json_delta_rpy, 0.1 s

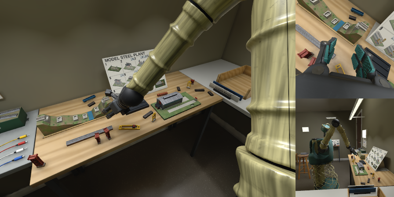R 664 -52 110, 60 34 -73, 49 -87 0, 56. Base. Head -22 38. Camera 130 -32 573, 73 -30 -61, -38 -93 0

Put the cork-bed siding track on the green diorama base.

{"arm": {"position": {"x": -1.9, "y": 13.2, "z": -1.5}, "rotation": {"roll": 0.2, "pitch": -0.4, "yaw": 4.0}}}
